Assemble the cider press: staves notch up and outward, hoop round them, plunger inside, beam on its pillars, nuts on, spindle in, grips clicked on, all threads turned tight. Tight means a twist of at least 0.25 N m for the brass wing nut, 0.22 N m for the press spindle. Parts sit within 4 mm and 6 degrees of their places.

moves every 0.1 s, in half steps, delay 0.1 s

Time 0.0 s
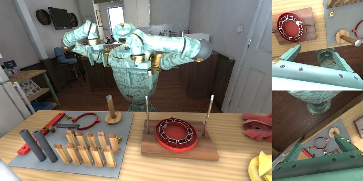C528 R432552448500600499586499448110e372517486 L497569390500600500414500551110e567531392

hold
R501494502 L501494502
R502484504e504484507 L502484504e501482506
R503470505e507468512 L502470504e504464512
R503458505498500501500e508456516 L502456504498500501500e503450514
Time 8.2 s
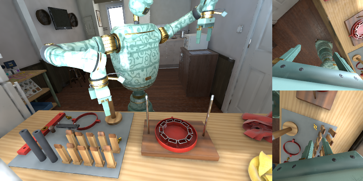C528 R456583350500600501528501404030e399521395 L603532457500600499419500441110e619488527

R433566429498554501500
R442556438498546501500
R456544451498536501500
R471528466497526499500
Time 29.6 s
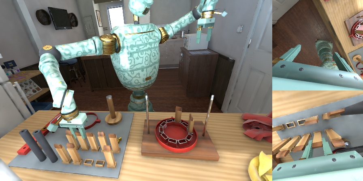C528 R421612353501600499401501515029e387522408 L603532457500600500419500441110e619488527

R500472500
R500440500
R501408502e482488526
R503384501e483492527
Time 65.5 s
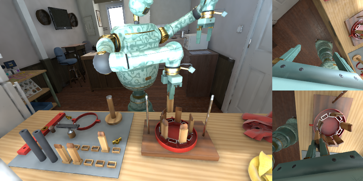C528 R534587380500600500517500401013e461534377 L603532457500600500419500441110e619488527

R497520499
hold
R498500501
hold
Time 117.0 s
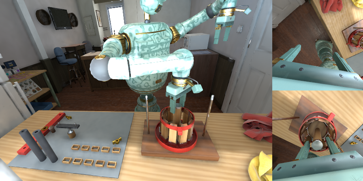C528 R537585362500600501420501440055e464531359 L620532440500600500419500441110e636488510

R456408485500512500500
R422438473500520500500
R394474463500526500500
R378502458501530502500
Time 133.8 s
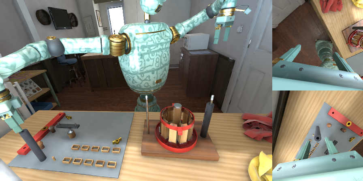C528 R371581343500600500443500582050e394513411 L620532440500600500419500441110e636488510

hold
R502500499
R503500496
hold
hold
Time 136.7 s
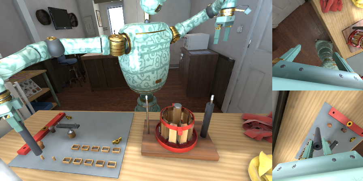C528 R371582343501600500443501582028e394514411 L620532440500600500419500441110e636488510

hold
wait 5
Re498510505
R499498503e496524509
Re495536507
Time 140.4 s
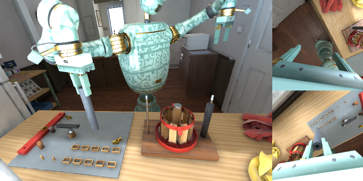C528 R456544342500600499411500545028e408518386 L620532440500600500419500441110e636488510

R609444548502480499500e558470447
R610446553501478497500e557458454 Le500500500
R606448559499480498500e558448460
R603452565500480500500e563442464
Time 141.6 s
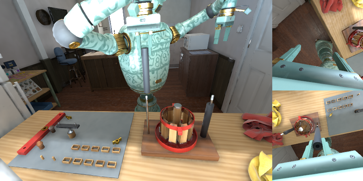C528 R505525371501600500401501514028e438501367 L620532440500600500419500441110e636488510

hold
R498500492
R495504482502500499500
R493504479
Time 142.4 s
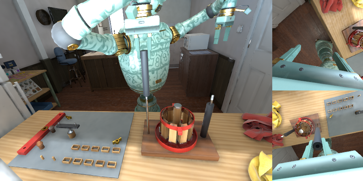C528 R504527366501600501401501514028e437502368 L620532440500600500419500441110e636488510

R501510502
R499512503
R498510501
R500504500
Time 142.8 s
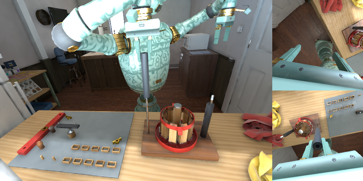C528 R504529366501600501401501514028e436503368 L620532440500600500419500441110e636488510

R501500502
hold
hold
R490504503500500496500
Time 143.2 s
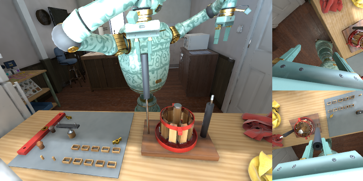C528 R504530366501600501401501514028e436504368 L620532440500600500419500441110e636488510

R481512503499500494500
R485522501500500496500
R494526501
R499518503
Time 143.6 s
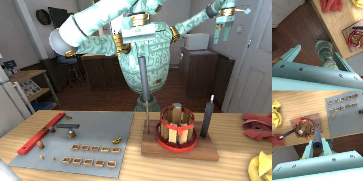C528 R501534366506600500401505514028e432508369 L620532440500600500419500441110e636488510

hold
hold
hold
R503506501502500504500
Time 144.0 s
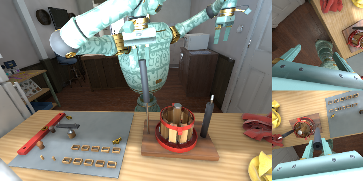C528 R502535366505600500401505514028e432508369 L620532440500600500419500441110e636488510

R512520501502500508500
R512546501502500508500
R507566501
R500582500
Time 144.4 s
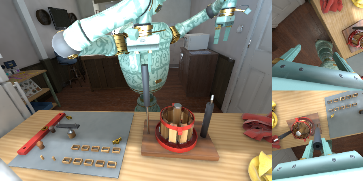C528 R504545366501600501401500514028e434512367 L620532440500600500419500441110e636488510

R498590501500500500500
R498594501
R498594501
R498594501
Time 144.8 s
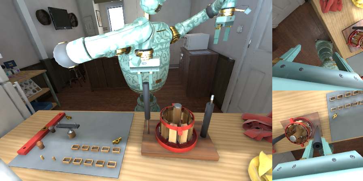C528 R504565366501600502401500514028e431520368 L620532440500600500419500441110e636488510

R498590501
R498578501
R500562500
R500542500
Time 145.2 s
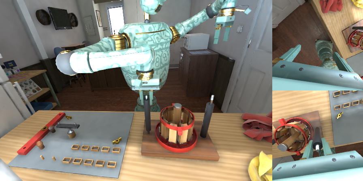C528 R504583366501600502401501514028e430527368 L620532440500600500419500441110e636488510

R500526500
R500512500
hold
hold
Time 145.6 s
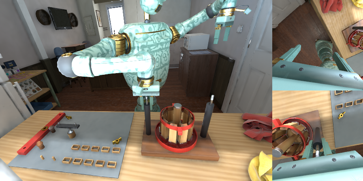C528 R504587366501600501401500514028e431528368 L620532440500600500419500441110e636488510

R500500500500500500522
hold
hold
hold
hold
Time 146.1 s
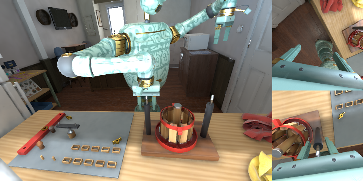C528 R504587366501600502401500514050e431528368 L620532440500600500419500441110e636488510

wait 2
Re496512502
Re499524503
Re502530504
Re500532504
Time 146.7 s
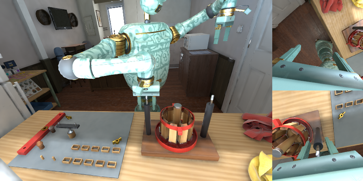C528 R504587366501600502401501514050e431532369 L620532440500600500419500441110e636488510

Re503532505
Re500526504
hold
hold
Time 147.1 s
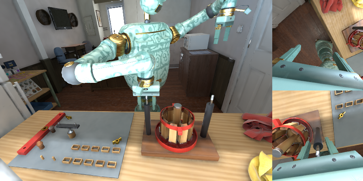C528 R504587366501600502401501514050e431537370 L620532440500600500419500441110e636488510

hold
R498478501
R498452501
R496416500
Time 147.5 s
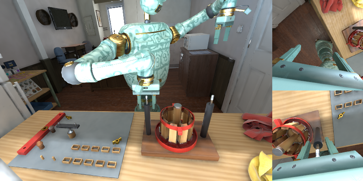C528 R504582366501600502401501514050e431536369 L620532440500600500419500441110e636488510

R487394498500500500520
R456408494500496500500
R419442489500492500500
R387482483500492500500
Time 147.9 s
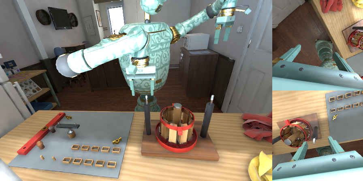C528 R495564365501600501401501511070e424526372 L621532440500600500419500441110e636488510

R373514479500490500500
R372536480501490502500
R376544480499490503500
R376550480498490501500
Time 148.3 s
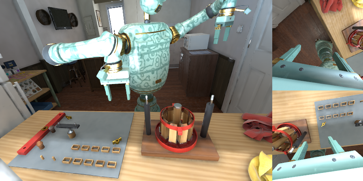C528 R471569361501600501400501505070e407520388 L620532440500600500419500441110e636488510

R378552479500490500500
R378554479500490500500e468474571
R377554477498490501500
R378552479498490501500
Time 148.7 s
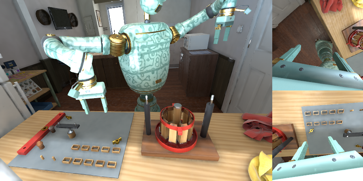C528 R445581356501600501400501497070e397511406 L620532440500600499419500441110e636488510

R378552479498490501500
R378552479498490501500
R377552477498492501500e496508509
R375550478500492500500e497516499
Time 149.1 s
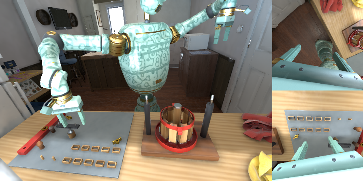C528 R415593351501600500401501489070e394509414 L620532440500600499419500441110e636488510

R380548478500490500500e501520488
R389544479498490501500e503522480
R406538480498492501500e506522477
R431526485498494501500e505520479
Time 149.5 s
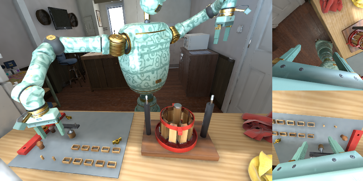C528 R390603347501600500402501483070e394513411 L620532440500600499419500441110e636488510

R460516489
R484508495
R496502497
hold
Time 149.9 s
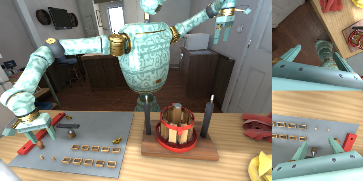C528 R385605346500600499402500481070e395515409 L620532440500600500419500441110e636488510

hold
B500500499
B499500491
B498501476
B497502458
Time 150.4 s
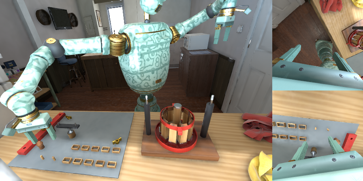C528 R382605348500600500401500483070e393515413 L619532439500600500418500442110e637488506

B496502444
B495502436
B494502434
B495502436
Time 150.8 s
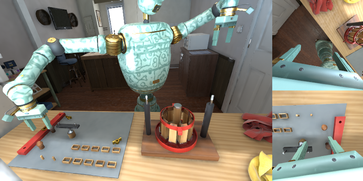C528 R364605369500600500400500497070e384515430 L612532425500600500411500454110e638488491

B495502443
B496502455
B498501471
hold
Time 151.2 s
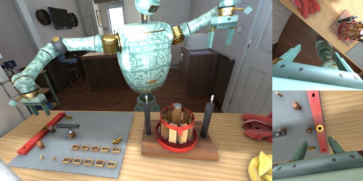C528 R345605399500600499401500515070e376515456 L599532410500600500404500471110e637488469

hold
hold
hold
hold
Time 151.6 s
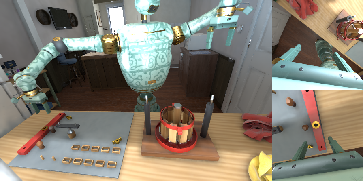C528 R345605400500600499401500516070e376515456 L598532409500600500404500472110e637488469

hold
hold
R500520500
R500544500
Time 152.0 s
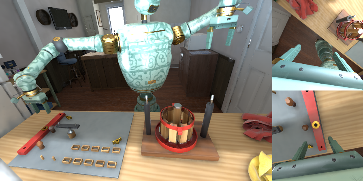C528 R345607400500600499401500516070e376515456 L598532409500600499404500472110e637488469

R497572499
R499590498500498500500
R500594500
R500582500
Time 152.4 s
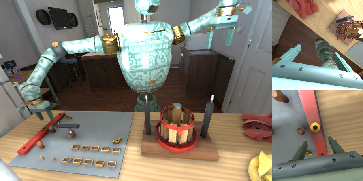C528 R345622400500600500401500515070e376520449 L598532409500600499404500472110e637488469

R498558501
R498536501501500502460
R498518501501500502460
R500506500500500500460
